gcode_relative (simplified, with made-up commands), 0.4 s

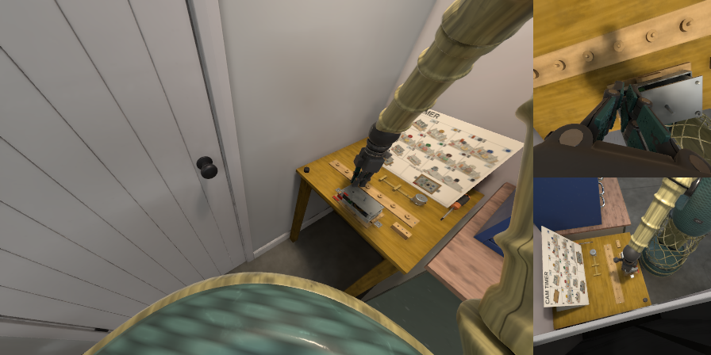R 689 -274 874, 0 -1 -100, -99 -15 1, 8. Camera 129 14 1414, 69 12 -72, 17 -98 0

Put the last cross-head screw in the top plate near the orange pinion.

G91 G1 X-8.9 Y1.2 Z-0.4 A0.3 B-0.2 C-34.4 S6.4
